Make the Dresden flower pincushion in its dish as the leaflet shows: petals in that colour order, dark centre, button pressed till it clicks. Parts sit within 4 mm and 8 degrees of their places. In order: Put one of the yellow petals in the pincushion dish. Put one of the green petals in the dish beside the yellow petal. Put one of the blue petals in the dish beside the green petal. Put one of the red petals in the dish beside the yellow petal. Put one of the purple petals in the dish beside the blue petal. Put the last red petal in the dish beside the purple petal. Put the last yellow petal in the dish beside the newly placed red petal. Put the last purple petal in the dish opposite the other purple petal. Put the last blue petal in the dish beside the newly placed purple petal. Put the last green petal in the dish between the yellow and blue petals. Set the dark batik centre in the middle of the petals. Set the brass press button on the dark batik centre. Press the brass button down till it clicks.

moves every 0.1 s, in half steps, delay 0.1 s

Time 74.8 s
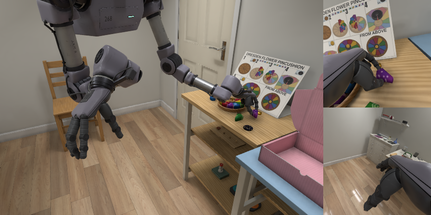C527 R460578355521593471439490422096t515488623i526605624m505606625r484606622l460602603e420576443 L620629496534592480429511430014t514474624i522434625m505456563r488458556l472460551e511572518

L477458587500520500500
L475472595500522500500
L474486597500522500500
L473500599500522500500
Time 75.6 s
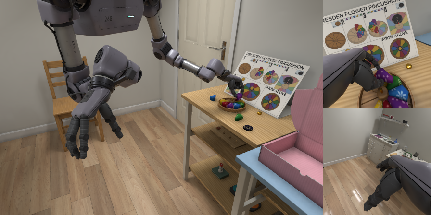C527 R460578356521593471439490422096t515488623i526605624m505606625r484606622l460602603e420576443 L610622532527592471412511453014t514474624i522434625m505456563r488458556l472460551e501562565

L488510544
L495506522
hold
hold
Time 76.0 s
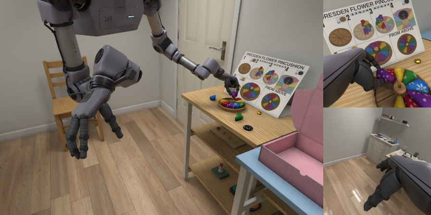C527 R460578356521593471439490422096t515488623i526605624m505606625r484606622l460602603e420576443 L607624542526592470410511458014t514474624i522434625m505456563r488458556l472460551e500556573

hold
hold
L498510499
L498518499
L499526497
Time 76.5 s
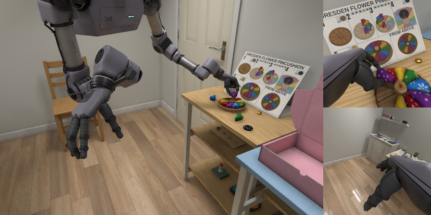C527 R460578356521593471439490422096t515488623i526605624m505606625r484606622l460602603e420576443 L607625542526592470410511458014t514474624i522434625m505456563r488458556l472460551e500557573

L501526498
L498524499
L498522499t502491498i499508498r500499500
L500514500t501497499i500503499r500499500
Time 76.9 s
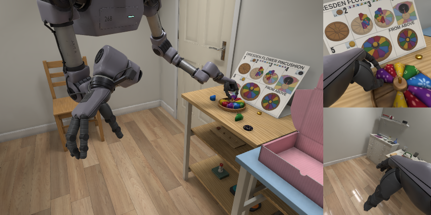C527 R460578356521593471439490422096t515488623i526605624m505606625r484606622l460602603e420576443 L607630542526592470410511458015t514474624i522434625m505456563r488458556l472460551e500560569

L500508500t500501500i500499500r500501500
Lr500501500
Lt500501500i500499500
Lt500501500
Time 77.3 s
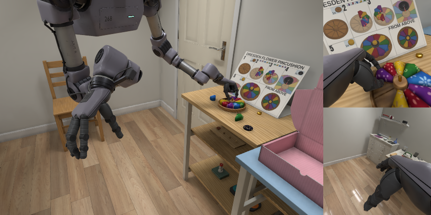C527 R460578356521593471439490422096t515488623i526605624m505606625r484606622l460602603e420576443 L607632542526592470410511458017t514476624i522432626m505456563r488458556l472460551e500561568

Lt500503500i500497500
L500496500i500498500
L497484501i500498500m500501503r500501502l500501502
L489470503504500497500i500498500m500500506r500501505l500501504
L477472506517500493500t501504500i501495500m500501507r500502506l501502505
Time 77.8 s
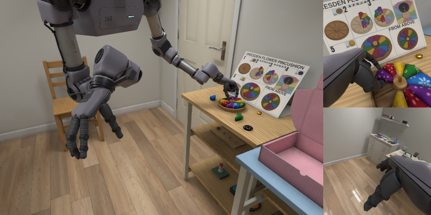C527 R460578356521593471439490422096t515488623i526605624m505606625r484606622l460602603e420576443 L607630542526592470410511458021t514479624i523429626m505456565r488459557l472461552e499560569

L467482507529500488500t501505500i501495500m500500506r500501506l500501505
L461492505535500489500m500500505r500500505l500501504
L463496506538500493500
L465498506538500500500m500500502r500500502
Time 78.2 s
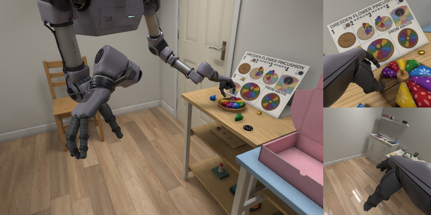C527 R460578356521593471439490422096t515488623i526605624m505606625r484606622l460602603e420576443 L600626544532594489411526462028t515483624i523424626m505456573r489460565l473462559e494559572

L465500506537500506500
L465502506536500512500
L468502506536500517500
L469502507534500522500
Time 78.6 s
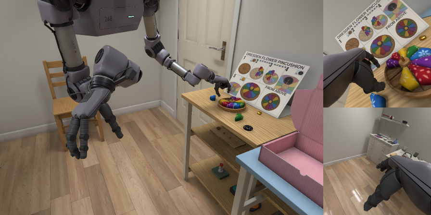C527 R460578356521593471439490422096t515488623i526605624m505606625r484606622l460602603e420576443 L593626547528595514410531469028t515483624i523424626m505456574r489460566l473463559e488562568

L471502507528500528500
L469504511522500532500
L468504510518500534500
L466504509511500531500
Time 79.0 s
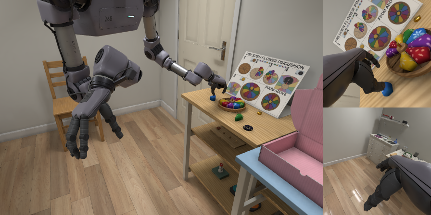C527 R460578356521593471439490422096t515488623i526605624m505606625r484606622l460602603e420576443 L586627549509594532405518474028t515483624i523424626m505456574r489460566l473463559e488564565

L469502508507500526500
L480502508
L494502503
hold
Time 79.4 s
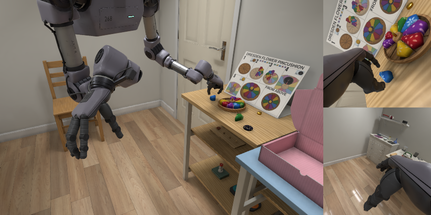C527 R460578356521593471439490422096t515488623i526605624m505606625r484606622l460602603e420576443 L580627551496593536403505475028t515483624i523424626m505456574r489460566l473463559e488564565

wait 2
L500512500
L500526500t500499500i500502500
L500534500t500495500i500505500
L500530500t500492500i499508500
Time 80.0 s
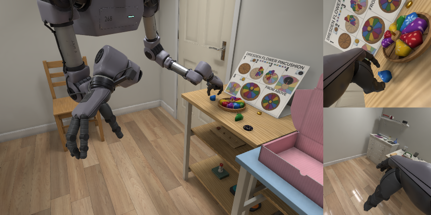C527 R460578356521593471439490422096t515488623i526605624m505606625r484606622l460602603e420576443 L580630551496593536403505475028t515483624i523424626m505456574r489460566l473463559e488565564

L500520500t500489500i499510500
Lt500499500i500502499
Lt500495499i499506498m500500498r500500499l500500499
Lt501492498i499509497m500500497r500500497l500500497
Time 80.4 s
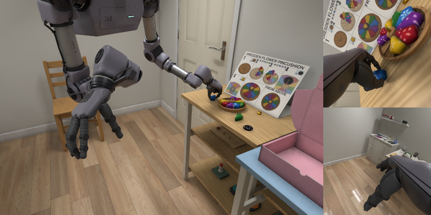C527 R460578356521593471439490422096t515488623i526605624m505606625r484606622l460602603e420576443 L580634551496593536403505475016t515475624i522433626m505456574r489460566l473463559e488566561

Lm500500497
Lm500500497r500500497l500500498
Lt501492499m500500497r500500497l500500498
Li499508498m500500497l500500498
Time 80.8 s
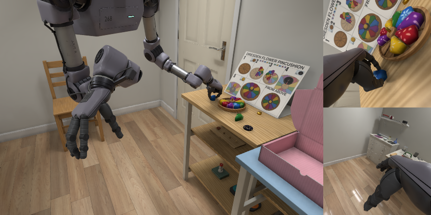C527 R460578356521593471439490422096t515488623i526605624m505606625r484606622l460602603e420576443 L580634551496593536403505475014t515474624i522435625m505456570r489460562l473463556e487566561

Lt501491498m500500497r500500497l500500498
Li499509498m500500497l500499498
Lt502490498m500500497r500499497l500499498
L500498500i499510498m500500497l500499498
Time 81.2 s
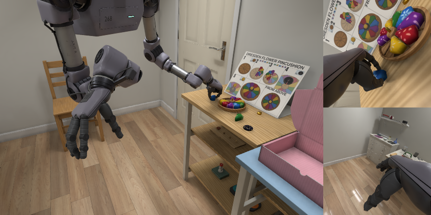C527 R460578356521593471439490422096t515488623i526605624m505606625r484606622l460602603e420576443 L580634551496593536403505475013t514474624i522435625m505456566r489460559l473462553e488566561

L500492500499502502500t502490498m500499498r500499498
L500480500499506502500
L499468497500514500500t502489498i499511497m500499499r500499499l500499499
L497468496500526500500
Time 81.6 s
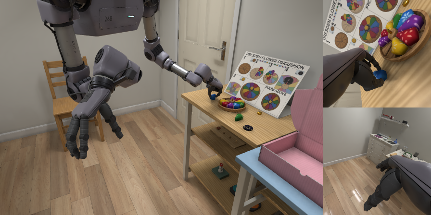C527 R460578356521593471439490422096t515488623i526605624m505606625r484606622l460602603e420576443 L580631551496593536403505478014t514474624i522435625m505455563r488459556l473461552e488565563

L497472494500534500500
L497478494500540500500
L497480489500542500500
L496484487500542500500
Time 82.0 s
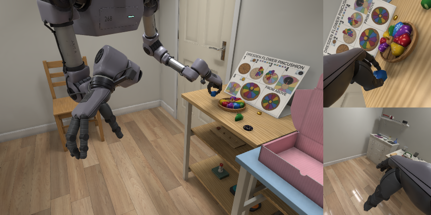C527 R460578356521593471439490422096t515488623i526605624m505606625r484606622l460602603e420576443 L580626550505593536400505502014t514474624i522435625m505455563r488458556l472460551e486560572

L497486485500540500500
L496488482500540500500
L496492482500540500500
L497494480498542499500
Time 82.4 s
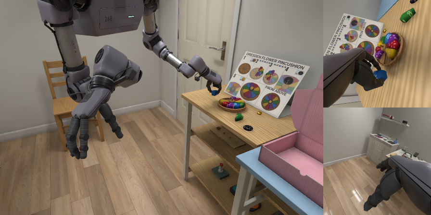C527 R460578356521593471439490422096t515488623i526605624m505606625r484606622l460602603e420576443 L580623546516593534405505531014t514474624i522435625m505455563r488458556l472460551e485553580

L497496480497542501500
L499496481499542502500
L499496479500542500500
L501496480500540500500
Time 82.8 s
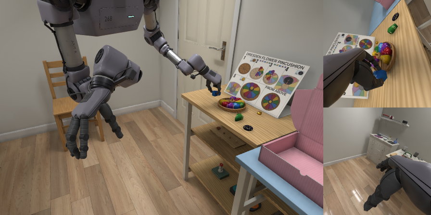C527 R460578356521593471439490422096t515488623i526605624m505606625r484606622l460602603e420576443 L579622542524593527418505557014t514474624i522435625m505455563r488458556l472460551e487547586

L503496481500540500500
L508498481499542502500
L511498483497540501500
L515498488498540499500
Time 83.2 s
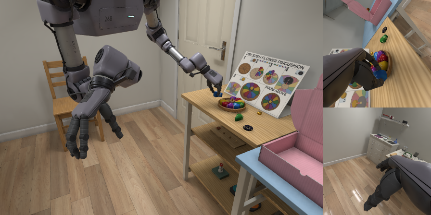C527 R460578356521593471439490422096t515488623i526605624m505606625r484606622l460602603e420576443 L580622538531593519438504578014t514474624i522435625m505455563r488458556l472460551e491542589

L516498490500542500500
L518500496500542500500
L521500500500542500500
L520502504502540501500
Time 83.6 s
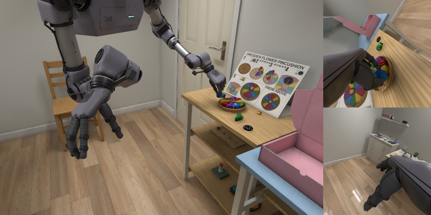C527 R460578356521593471439490422096t515488623i526605624m505606625r484606622l460602603e420576443 L584622535536593509463505593014t514474624i522435625m505455563r488458556l472460551e499537591

L520502504502538501500
L520502506499538502500
L519502508499540502500
L520500508499540502500
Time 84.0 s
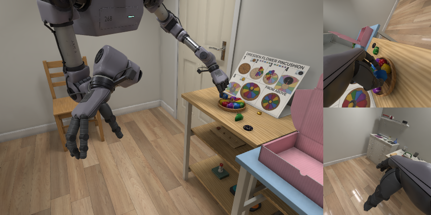C527 R460578356521593471439490422096t515488623i526605624m505606625r484606622l460602603e420576443 L588622536537593500489505599014t514474624i522435625m505455563r488458556l472460551e512530592

L519500508499540502500
L520500508499542502500
L521500511500544500500
L521502511500542500500
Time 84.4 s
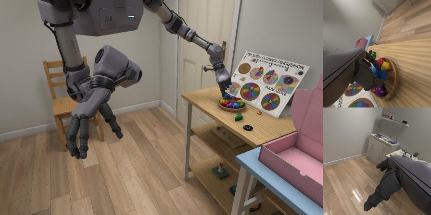C527 R460578356521593471439490422096t515488623i526605624m505606625r484606622l460602603e420576443 L593622538535593489518505598014t514474624i522435625m505455563r488458556l472460551e519531588

L519502510500540500500
L523504512501538503500
L527504517502532501500
L520504513502522501500
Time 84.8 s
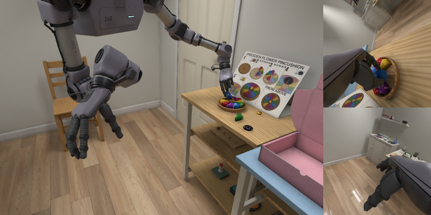C527 R460578356521593471439490422096t515488623i526605624m505606625r484606622l460602603e420576444 L597623540531593479544505589014t514474624i522435625m505455563r488458556l472460551e525539579

hold
hold
L500500500
hold
hold
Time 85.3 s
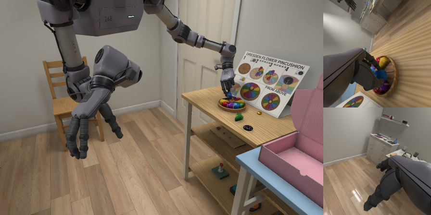C527 R460578356521593471439490422096t515488623i526605624m505606625r484606622l460602603e420576443 L599623541529593478550505586014t514474624i522435625m505455563r488458556l472460551e529542573

hold
L499508502500498500500
L499518502
L499524502
L500526500
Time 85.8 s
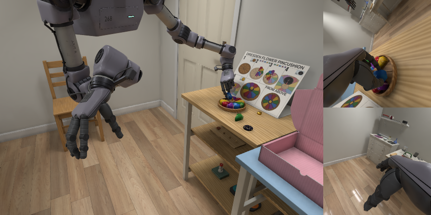C527 R460578356521593471439490422096t515488623i526605624m505606625r484606622l460602603e420576443 L599625541529593478549505587014t514474624i522435625m505455563r488458556l472460551e529543572

L500524500
L500522500t502492498i499508497r500499500l500499500
L500514500t501497499i500503499l500499500
Lt500501500i500499500r500501500l500501500
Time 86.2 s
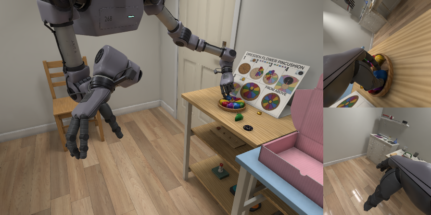C527 R460578356521593471439490422096t515488623i526605624m505606625r484606622l460602603e420576443 L599630541529593478549505587014t514474624i522435625m505455563r488457556l472460551e530546567

L500502500r500501500l500501500
Li500499500
Lt500501500i500499500
Lt500503500i500497500
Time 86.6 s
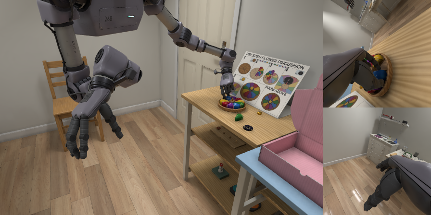C527 R460578356521593471439490422096t515488623i526605624m505606625r484606622l460602603e420576443 L599630541529593478550505587017t514476624i522433625m505455563r488458556l472461551e530546567

Lt500504500i500497500
L500496500t500502500i500497500m500501503r500501503l500501502
L501482498i500498500m500501506r500501505l500501504
L500468491499498502500t501501500i500498500m500500506r500502506l501502505
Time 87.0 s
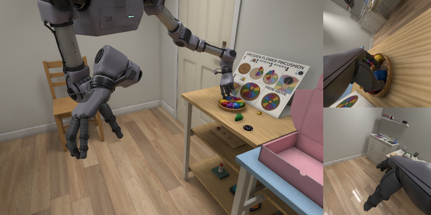C527 R460578356521593471439490422096t515488623i526605624m505606625r484606622l460602603e420576443 L599630541529593478549505587021t514479624i523430625m505456565r488459558l473461552e530546567

L502460470496488503500t501504500i501495500m500500506r500501506l500501505
L505460448491478504500m500500505r500500505l500500504
L505466430487472507500m500501504l500500503
L506474424486468509500
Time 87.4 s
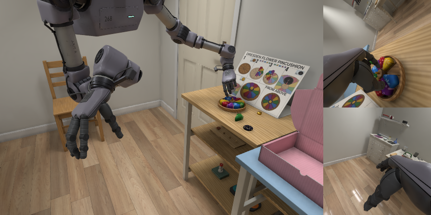C527 R460578356521593471439490422096t515488623i526605624m505606625r484606622l460602603e420576443 L600622534529593478540509591026t515482624i523425625m505456572r489460565l473462558e527543573

L507482422487468507500l500500501
L505490421487468507500
L505498421486466509500
L506506420486466509500
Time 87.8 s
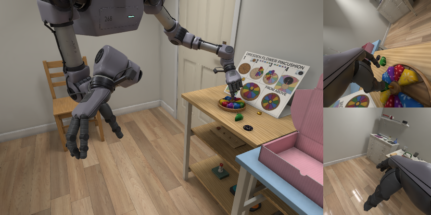C527 R460578356521593471439490422096t515488623i526605624m505606625r484606622l460602603e420576443 L601619518529593477518519597027t515483624i523424625m505457574r489460566l473463559e524545574

L508514421486466509500
L506520424487468507500
L506526429487468507500
L505530430489470508500
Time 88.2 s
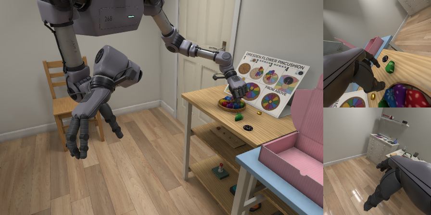C527 R460578356521593471439490422096t515488623i526605624m505606625r484606622l460602603e420576443 L602622502528593475493528596027t515483624i523424625m505457574r489460566l473463559e519554566

L505526444493478505500
L503520461496488503500
L503510481
L501504494
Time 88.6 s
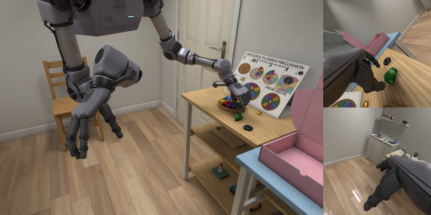C527 R460578356521593471439490422096t515488623i526605624m505606625r484606622l460602603e420576444 L603627491528592474479532593027t515483624i523424625m505457574r489460566l473463559e515563556

hold
hold
hold
L500502500
L499514502
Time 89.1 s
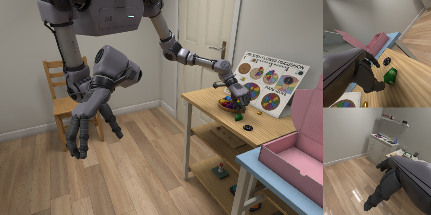C527 R460578356521593471439490422096t515488623i526605624m505606625r484606622l460602603e420576443 L603627491528592474480532593027t515483624i523424625m505457574r489460566l473463559e515563554

L500526500t500498500i500501500
L500532500t500495500i500505500
L500530500t500491500i499508500
L499520502501500498500t500490500i499510500
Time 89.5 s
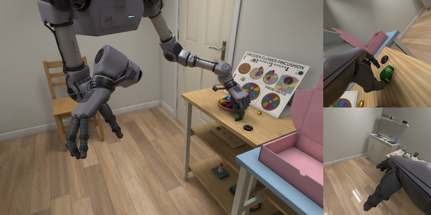C527 R460578356521593471439490422096t515488623i526605624m505606625r484606622l460602603e420576443 L603632491528592474480532593022t515479624i523428626m505457574r489460566l473463559e516564552

L500508500t500499500i500502500
Lt500495499i499505499m500500499r500500499l500500499
Lt501491497i499509497m500500497r500500497l500500497
Lt501490497i499510497
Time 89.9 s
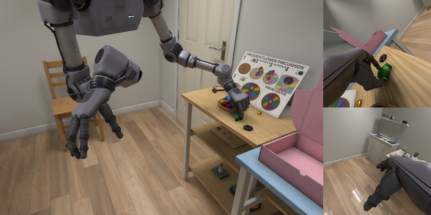C527 R460578356521593471439490422096t515488623i526605624m505606625r484606622l460602603e420576443 L603634491529592475480532593014t515474624i522433625m505457573r489460565l473462559e516564551

Lt501490498i499511497m500500497r500500497l500500497
Lm500500497r500500497
Lm500500497l500500498
Lt502490498m500500497r500500497l500500498
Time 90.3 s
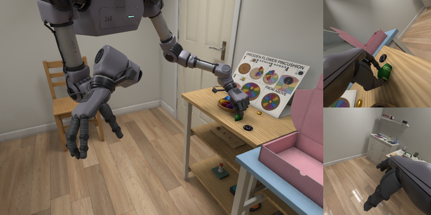C527 R460578356521593471439490422096t515488623i526605624m505606625r484606622l460602603e420576443 L603634491529592475480532593012t514473624i522435625m505457569r489460561l473462555e516564551

Lm500500497l500499498
Lm500500497r500499497l500499498
L500498500
L500494500m500499498r500499498l500499498
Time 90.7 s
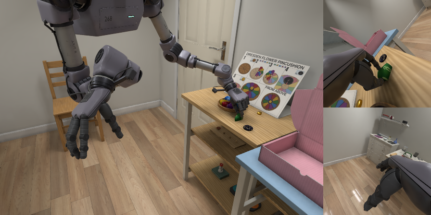C527 R460578356521593471439490422096t515488623i526605624m505606625r484606622l460602603e420576443 L603634491529592475480532593012t514472624i522435625m505457565r488459558l473462553e516564551

L500480504500496500500
L497466510500490500500
L494464520500478500500m500499499r500499499l500499499
L491466525500468500500
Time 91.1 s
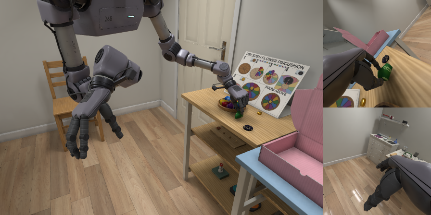C527 R460578356521593471439490422096t515488623i526605624m505606625r484606622l460602603e420576443 L602629493530592476476532592012t514472624i522435625m505456564r488458556l472461551e514564554

L490472528500460500500
L491476529500458500500
L491480529498460499500
L490482531499460497500
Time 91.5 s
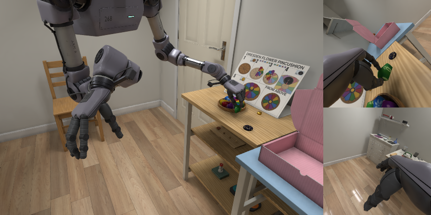C527 R460578356521593471439490422096t515488623i526605624m505606625r484606622l460602603e420576443 L601623499535593485452531582012t514472624i522435625m505455563r488457556l472460550e504564560

L490484533501458498500
L490486533500458500500
L491490534500458500500
L490494536501458498500
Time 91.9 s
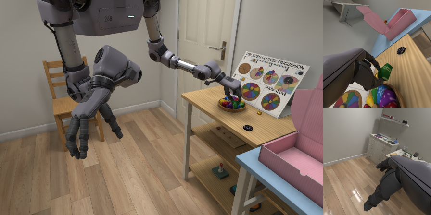C527 R460578356521593471439490422096t515488623i526605624m505606625r484606622l460602603e420576443 L599620506538592495431532565012t514472624i522435625m505455563r488457556l472460550e495566560

L490496536501458498500
L492498537500458500500
L493498535500460500500
L493500535501460498500
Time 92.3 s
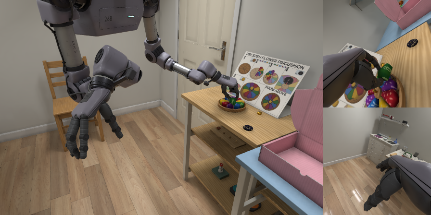C527 R460578356521593471439490422096t515488623i526605624m505606625r484606622l460602603e420576443 L597619514538592506415532542012t514472624i522435625m505455563r488457556l472460550e489567560

L492502537501460498500
L492504537500460500500
L492504537500460500500
L492504537500458500500
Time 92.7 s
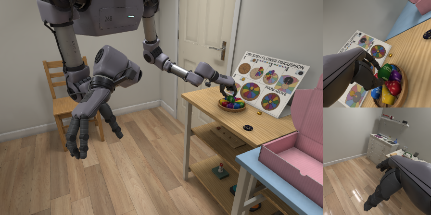C527 R460578356521593471439490422096t515488623i526605624m505606625r484606622l460602603e420576443 L595620522535592517407532517012t514472624i522435625m505455563r488457556l472460550e487568558

L492506537500458500500
L492506537502460501500
L492506537502460501500
L492508537502460501500
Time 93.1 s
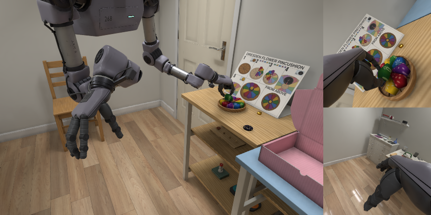C527 R460578356521593471439490422096t515488623i526605624m505606625r484606622l460602603e420576443 L594621530528592526406532490012t514472624i522435625m505455563r488457556l472460550e486570555

L492508537500468500500
L492508537501476498500
L495506527
L497504510502496501500
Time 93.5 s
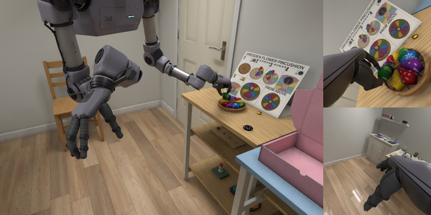C527 R460578356521593471439490422096t515488623i526605624m505606625r484606622l460602603e420576443 L592622538523592531410532470012t514472624i522435625m505455563r488457556l472460550e488570553

hold
hold
hold
L500512500498498499500
